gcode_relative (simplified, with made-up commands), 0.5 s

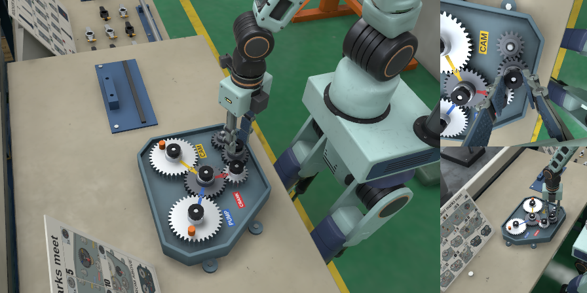R 298 -32 101, 0 -1 -100, -91 -42 0, 31. Base. Camera 605 551 828, -27 -60 -75, -94 34 7

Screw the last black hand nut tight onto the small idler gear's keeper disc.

G91 G1 X0.0 Y0.0 Z0.0 A0.0 B0.0 C0.0 S18.2
